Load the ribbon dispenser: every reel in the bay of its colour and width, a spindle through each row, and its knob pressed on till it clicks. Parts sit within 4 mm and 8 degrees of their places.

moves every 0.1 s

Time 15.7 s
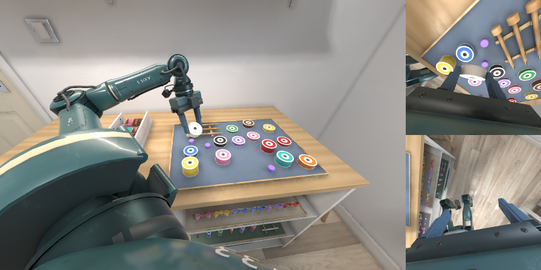C537 R618520227500600500567500425110e593485159 L491572354519597484565500576057e418540329 E549537

L452494523509488512500e488508488
L452494523508488513500e491508489
L451495523508488513500e492506491
L451496523508488513500
L452497523506488514500e492497493
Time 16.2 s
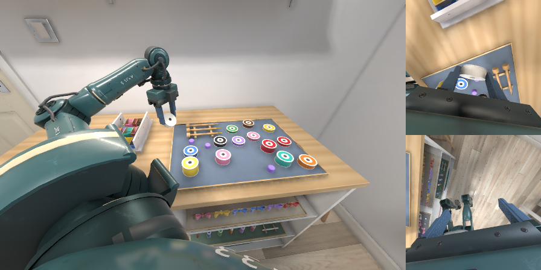C537 R618520227500600500567500425110e593485159 L465569366498600502546499589057e412544323 E549537

L452498523505488514500e492489493
Re500499499 L452498524505488514500e493486493
Re500501500 L451498524505488515500e495487494
L452499523505488515500e498489496
L452499523504489515500
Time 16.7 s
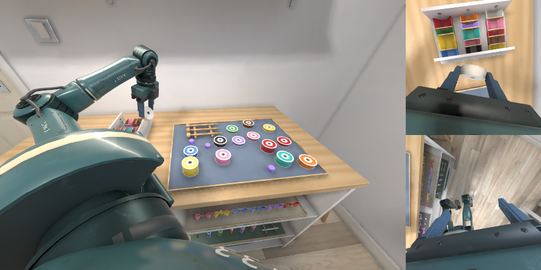C537 R618520227500600500567500425110e593485159 L438568378471596507524500597057e409538319 E549537

L451500524503488515500
L452501524502488515500
L453503524501488515500
L453504524501489515500
L455505522500489514500
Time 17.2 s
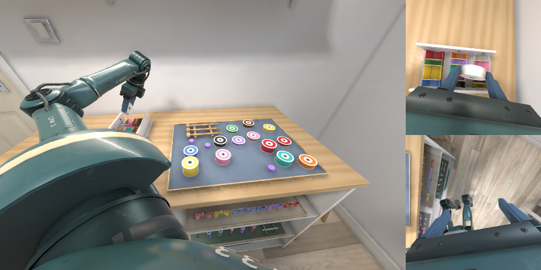C537 R618520227500600500567500425110e593485159 L412568390446584500501500600057e412536323 E549537

L459507520500490513500
L469509516500492511500
L480510511499495508500
L491507506499498504500
L497503502
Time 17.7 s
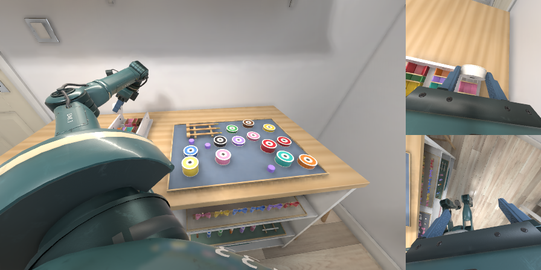C537 R618520227500600500567500425110e593485159 L397571397433574492488500599057e418538329 E549537

hold
hold
hold
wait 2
L504502501499501502500
L506504502499501503500
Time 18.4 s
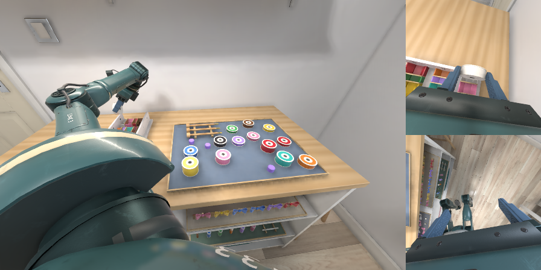C537 R618520227500600500567500425110e594485159 L398572397432573492488500599057e418538329 E549537

L505509501499501502500
L501514500
L499517500
L498518500
L499516500
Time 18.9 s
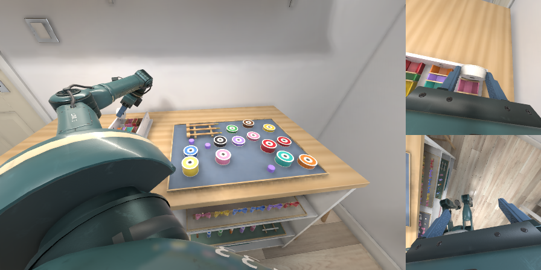C537 R618520227500600500567500425110e593485159 L399579398431572492489501599057e419538330 E549537

L499513499
L500511500
L500510500
L500509500
L500507500
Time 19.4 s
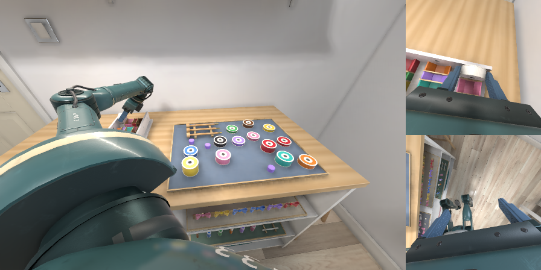C537 R618520227500600500567500425110e593485159 L398585398431572492489501599057e419539330 E549537

hold
L500501500
L500501500
hold
hold
L500500500500500500515
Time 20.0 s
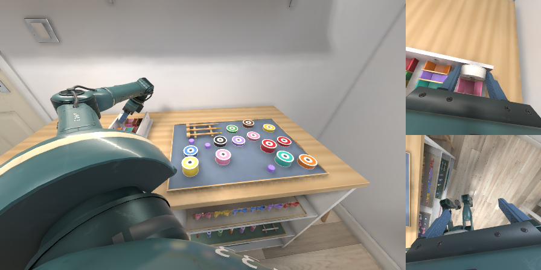C537 R618520227500600500567500425110e593485159 L398587398431572492489501599057e419539330 E549537

hold
hold
hold
hold
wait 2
L500488500
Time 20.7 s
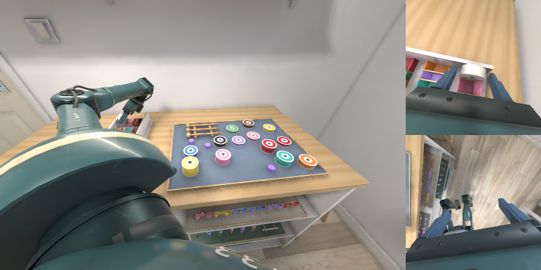C537 R618520227500600500567500425110e593485159 L398587398431572492489501599072e419539330 E549537

L503477499500501499500
L514474493501504493500
L527478487501508488500
L536483482500510486500
L541489480499510485500
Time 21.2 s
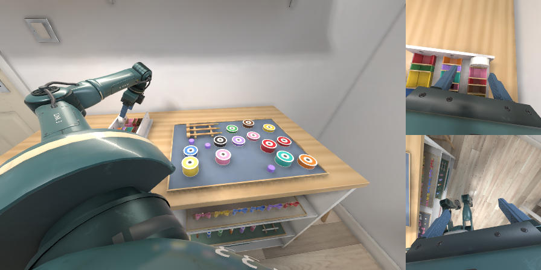C537 R618520227500600500567500425110e593485159 L411575392444583500502501600072e413535324 E549537

L543493479499510484500
L544496478498511483500
L543498478498510483500e492503491
L543499478497510484500
L544499479496510484500
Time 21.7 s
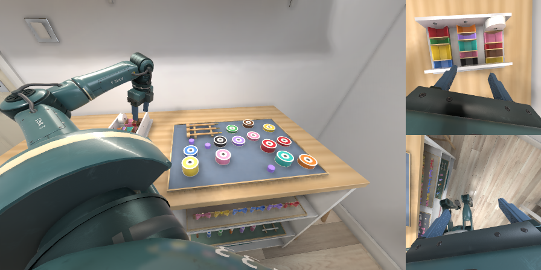C537 R618520227500600500567500425110e593485159 L434573380472596506522501598072e408535317 E549537

L545500479495510484500
L545501478495511484500
L544501478494511484500
L544501478494510484500
L545502479493510484500
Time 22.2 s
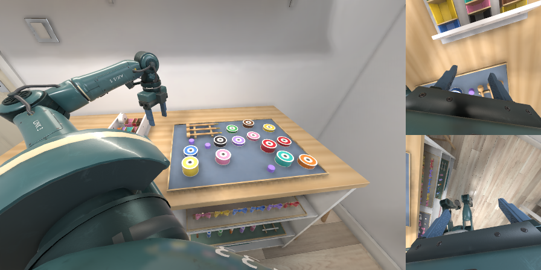C537 R618520227500600500567500425110e593485159 L458573369500600499540500592072e407535317 E549537

L545503478492511485500
L544503478492511485500
L544504478492510486500
L544504479491510486500
L544504479490510486500
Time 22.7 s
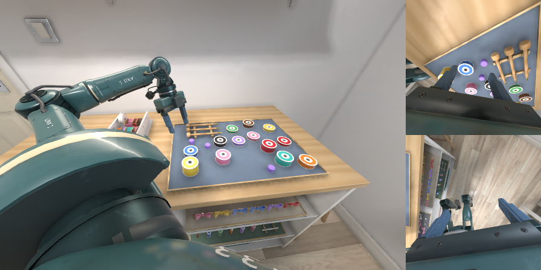C537 R618520227500600500567500425110e593485159 L482575358525595482558501582072e410536321 E549537

L543505479490510487500
L543506479490511487500
L543506479489511488500
L542506479489510488500
L542508479488510488500
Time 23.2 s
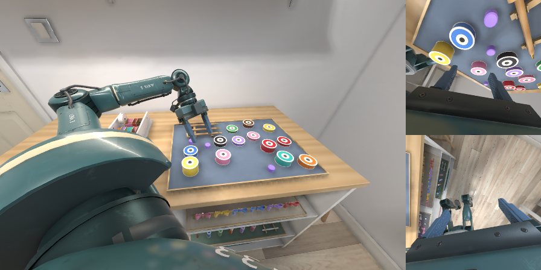C537 R618520227500600500567500425110e593485159 L505578346539582458573501569072e419538330 E549537

L541509480488510489500
L538511482489509491500
L528512486491507493500
L518512491494505495500e513503509
L508508496497502497500
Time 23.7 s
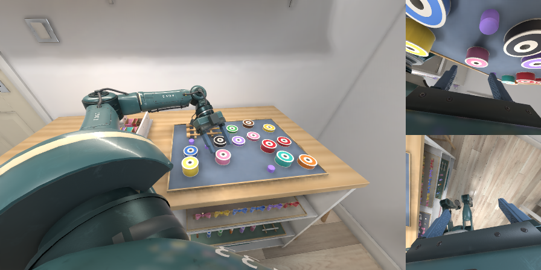C537 R618520227500600500567500425110e593485159 L520584339542568440581501558072e430543338 E549537

L503502499
hold
hold
hold
L501507499500501500500
L503514499
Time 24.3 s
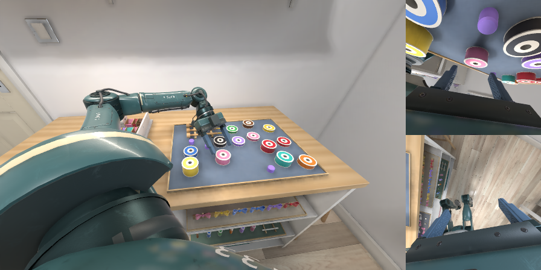C537 R618521227500600500567500425110e594485159 L521586339543567439582500558072e431543338 E549537

L502519499
L501519500
L500517500
L500513500
L500508500
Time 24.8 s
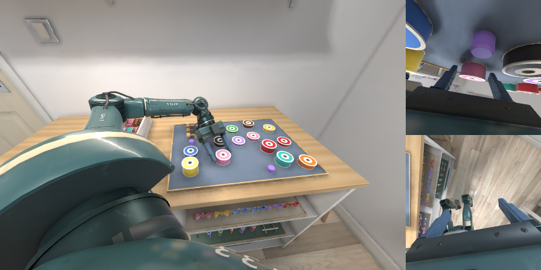C537 R618521227500600500567500425110e594485159 L522595338542567439582500557072e432545339 E549537

L500504500
L500502500
hold
L500500500500500499460
L500500500500500499460
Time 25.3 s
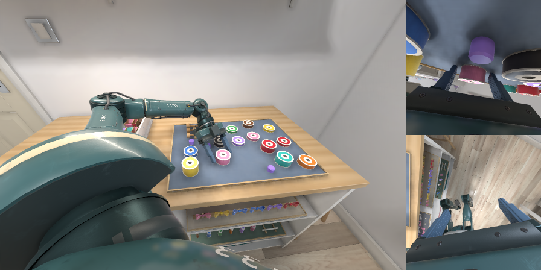C537 R618521227500600500567500425110e594485159 L522596338543567439582500557068e432545339 E549537

L500500500500500500460
L500500500500500500460
L500500500500500500490
L500500500500500500490
L500500500500500500490
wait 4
L496489502501499501500
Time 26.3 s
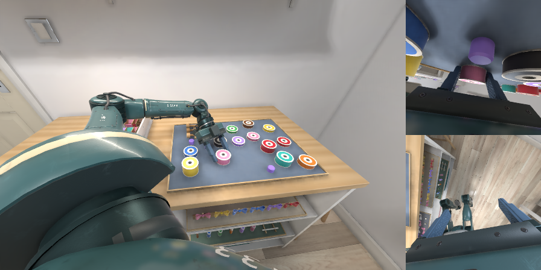C537 R618521227500600500567500425110e594485159 L522596338543567439582500557056e432545339 E549537

L492478504503497502500
L483471509508493504500
L474471513511490507500
L467474517512488508500
L464479519512488509500
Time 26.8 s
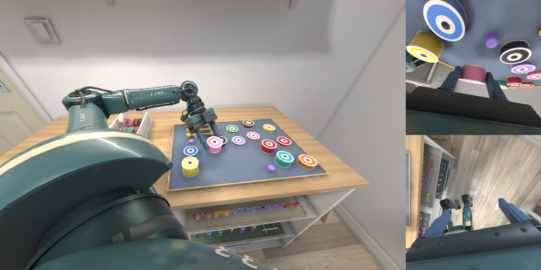C537 R618521227500600500567500425110e594485159 L511582344544579457573497568056e421540332 E549537

L462483520512488509500e477496481
L461485520511488510500e480499482
L460487521511488511500
L460488521511488511500
L460490521511488511500
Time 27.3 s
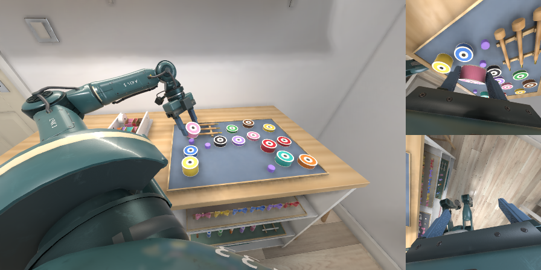C537 R618520227500600500567500425110e593485159 L489574355534593484556493582056e410537321 E549537

L460491521510488512500
L460492521509489512500
L459493522509488512500
L459493521509488513500e494499492
L459494521509488513500e496500494
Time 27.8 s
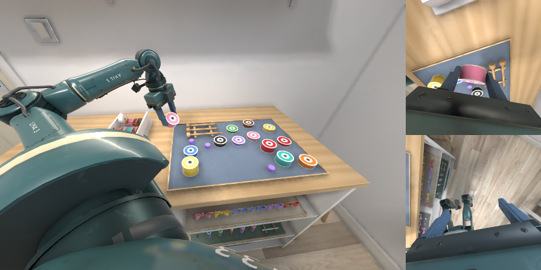C537 R618520227500600500567500425110e593485159 L467569366513599507539489592056e406536315 E549537

L460495521508488513500e497500496
L460496521507488514500
L460496521507488514500
L460497521506488514500
L459497521506488515500
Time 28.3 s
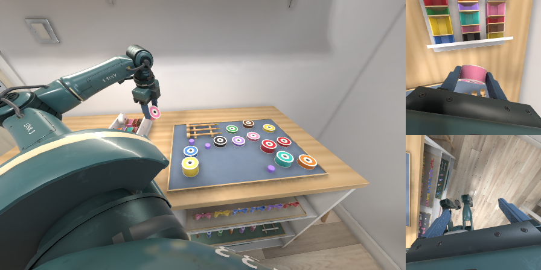C537 R618521227500600500567500425110e594485159 L447568376488598519522484596056e405535313 E549537

L459498521505488515500
L460499521505488515500
L460500522504488515500
L460501522504488515500e507502510
L461502521503488515500
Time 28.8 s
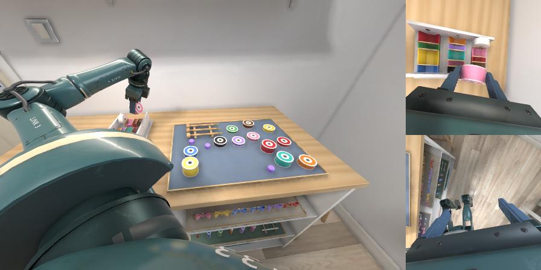C537 R618521227500600500567500425110e594485159 L422567389455587520503480598056e407533317 E549537

L461503521502488515500
L463505520502489515500
L472508516501492512500
L481510510501494509500
L490507505501497505500
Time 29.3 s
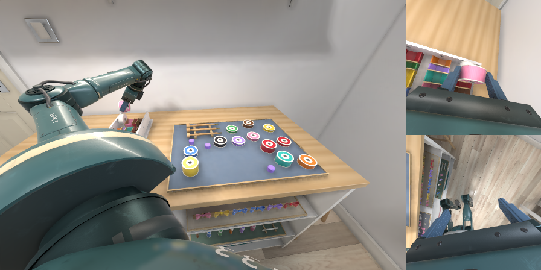C537 R618520227500600500567500425110e593485159 L406569397434574511491477597056e412534323 E549537

L497502502500499502500
hold
hold
hold
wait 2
L501504501
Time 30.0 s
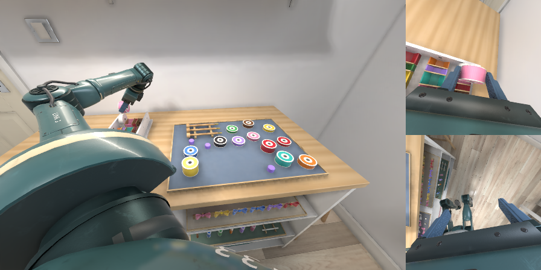C537 R618520227500600500567500425110e594485159 L404570398431572510490476597056e413534323 E549537

L501508501500500499500
L501514500
L500518500
L500519500
L500518500
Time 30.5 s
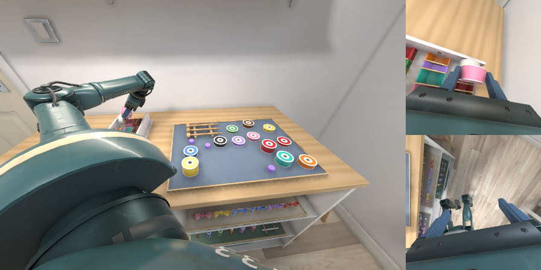C537 R618520227500600500567500425110e594485159 L405579398432572510489476597056e413534324 E549537

L500516500
L500514500
L500511500
L500510500
L500508500
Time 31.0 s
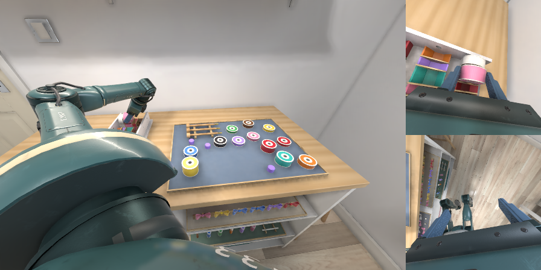C537 R618520227500600500567500425110e594485159 L404585398432572510489476597056e413535324 E549537

L500506500
L500504500
hold
hold
hold
L501500500500500500516
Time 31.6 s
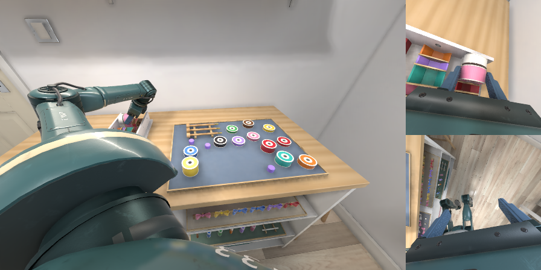C537 R618520227500600500567500425110e594485159 L404587398432572510489476597056e413535324 E549537

hold
L500500500
hold
hold
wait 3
L500487500
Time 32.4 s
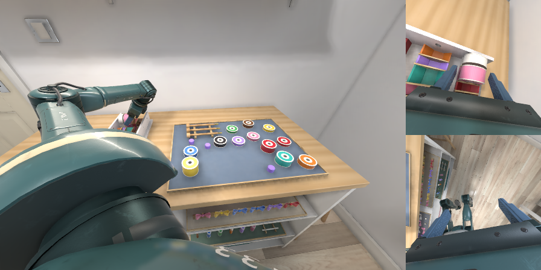C537 R618520227500600500567500425110e593485159 L404587398432572510489476597072e413535324 E549537

L502474500
L512467497500502496500
L524467495499504492500
L538474493499505490500e500503500
L549483491499506488500e503506504
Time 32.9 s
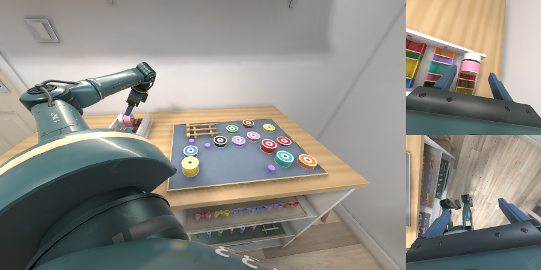C537 R618520227500600500567500425110e594485159 L414572396440579513492478597072e412534323 E549537

L555489490499506487500
L556492490499506487500
L557495490498506487500
L557497489498506487500
L557498489498506487500
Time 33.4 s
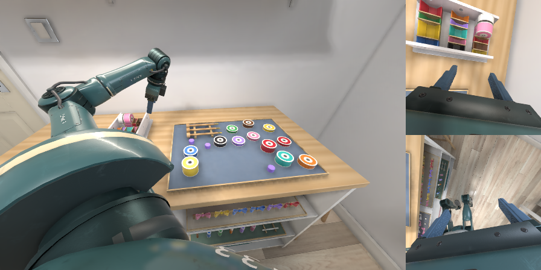C537 R618520227500600500567500425110e593485159 L442567392460590517498481598072e417537328 E549537

L558498489498506487500
L558499489497506487500
L558500489497506486500
L558501490497506486500
L557501490497506487500
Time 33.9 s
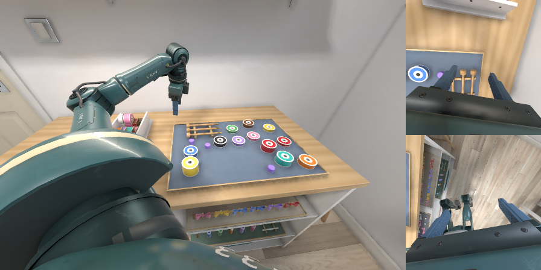C537 R618520227500600500567500425110e593485159 L473567386485598516505484599072e426539335 E549537

L557501489496506487500
L557502489496506487500e522504513
L557503490496506487500e521503511
L557503490496506487500
L558503489496506487500
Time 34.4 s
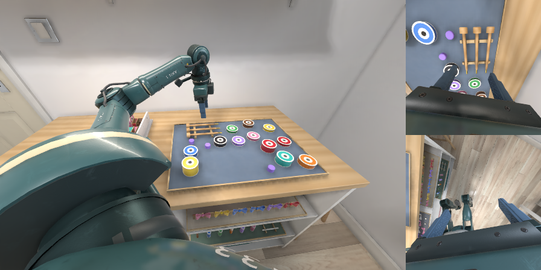C537 R618520227500600500567500425110e593485159 L507568380513599509513489599072e439542342 E549537

L557503489496506487500
L556504490496506487500
L557505489495506487500
L557505489495506487500
L556505490495506488500
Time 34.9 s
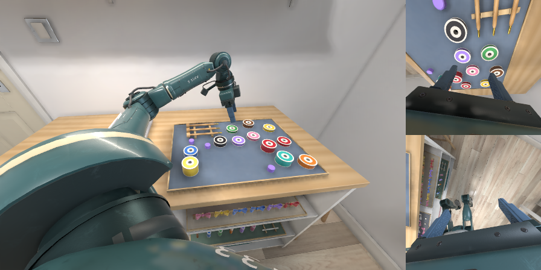C537 R618520227500600500567500425110e593485159 L539570374536593498523494597072e455547347 E549537

L556506490495506488500
L556507490495506487500
L555508490495506487500
L555508490495506488500
L555510490494505488500
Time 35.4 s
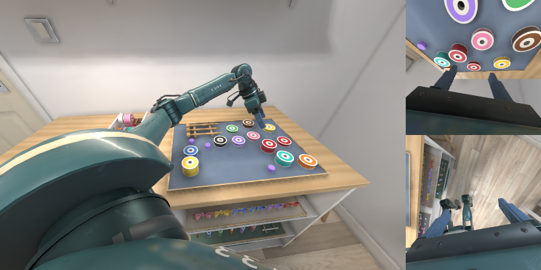C537 R618520227500600500567500425110e593485159 L566574369553583485532497595072e475553347 E549537

L553511490494505489500
L549512491495505489500
L544513493495505490500
L531515495496503493500
L519514497498502495500
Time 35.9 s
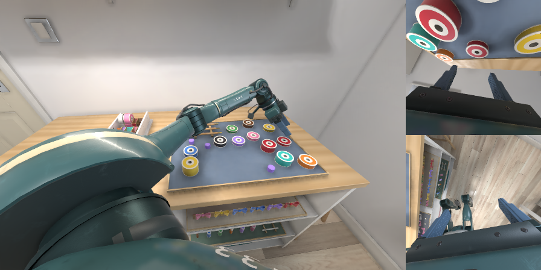C537 R618520227500600500567500425110e593485159 L594581364566569470541500591072e495557342 E549537

L508509499499501497500
hold
hold
hold
hold
hold
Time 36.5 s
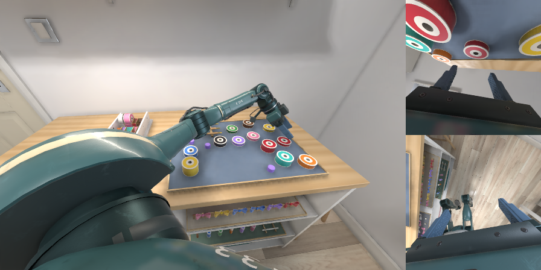C537 R618520227500600500567500425110e593485159 L596583364568567469542500591072e496559341 E549537

L496506501
L493514501
L495518501
L498519500
L500516499
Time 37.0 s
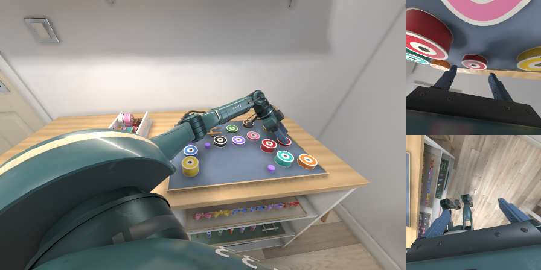C537 R618520227500600500567500425110e593485159 L594591364568567469542500591072e494562341 E549537

L500513500
L500508500
L500505500
hold
hold
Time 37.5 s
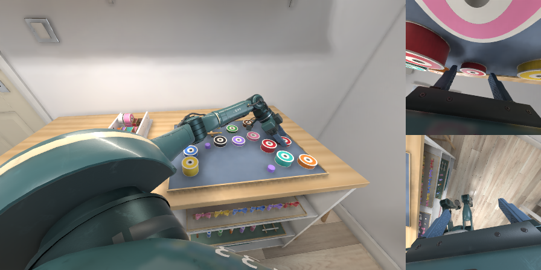C537 R618520227500600500567500425110e593485159 L594594364568567469542500591072e494564340 E549537

L500500500500500500460
L500500500500500500460
L500500500500500500460
L500500500500500500460
L500500500500500500490
L500500500500500500490
L500500500500500500490
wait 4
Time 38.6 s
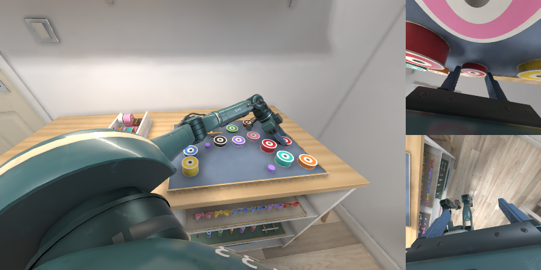C537 R618520227500600500567500425110e593485159 L594594364568567469542500591056e494564340 E549537

L501492510501499501500
L500484520501499503500
L492477529503497506500
L481475534505496509500
L468475536506495511500
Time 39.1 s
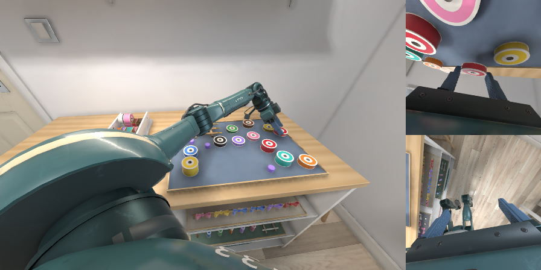C537 R618520227500600500567500425110e593485159 L592587374564572473539500592056e499554341 E549537

L460478533506495512500
L454481529506494513500
L450483525506494513500
L447486523505495513500
L445488521505495513500
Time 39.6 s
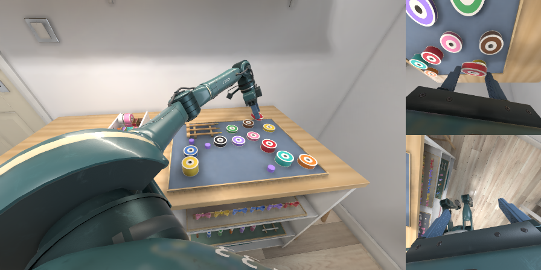C537 R618520227500600500567500425110e593485159 L568576390548587488529497596056e487544346 E549537

L445490518505495513500
L444490517505494513500
L443492516504494513500
L442493515504495513500
L442494514504495513500
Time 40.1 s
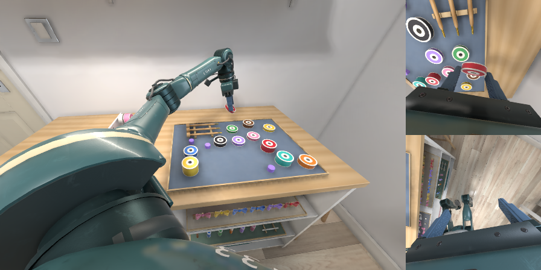C537 R618520227500600500567500425110e593485159 L534570400524597501519494598056e470540348 E549537

L442494512503494513500
L441495511503494513500
L441496511503495514500
L441496510503495514500
L440497509503494514500
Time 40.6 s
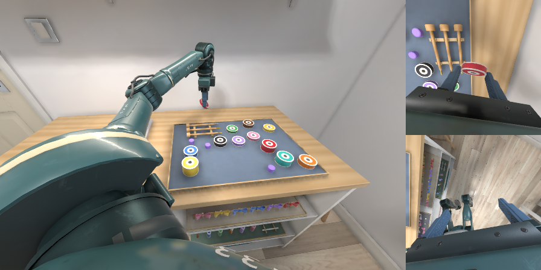C537 R618520227500600500567500425110e593485159 L502568406499600508511492599056e456537347 E549537

L440497508503494513500
L441498507502494514500
L440498506502494514500
L440499505502495514500
L440500503502495514500
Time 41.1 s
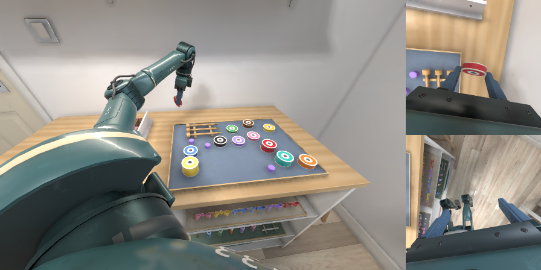C537 R618520227500600500567500425110e593485159 L469567409473596510502490599056e444537344 E549537

L441500502501494514500
L440501501501494513500
L440502499501495513500
L440503496501495514500
L442504492501494514500
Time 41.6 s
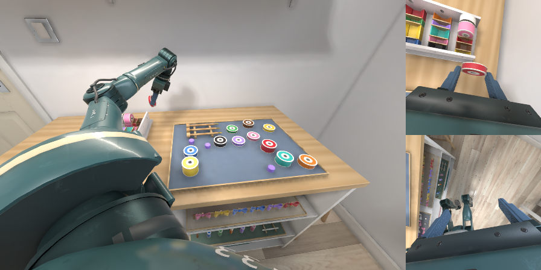C537 R618520227500600500567500425110e593485159 L436567408449586508495488599056e432538339 E549537

L447505488500494513500
L454506485500495511500
L468507483500497508500
L481506483500498506500
L492504489
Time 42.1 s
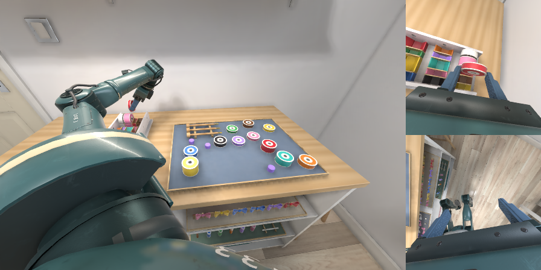C537 R618520227500600500567500425110e593485159 L415571400433575504490486598056e420539331 E549537

L498501497499499501500
L500500500
hold
hold
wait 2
L500504500
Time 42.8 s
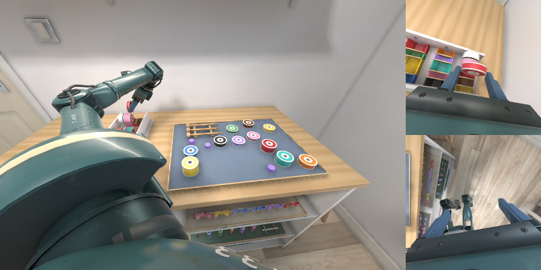C537 R618520227500600500567500425110e593485159 L414571399433574503489486598056e420539330 E549537

L500508500
L500513501
L500516501
L500518500
L500518500
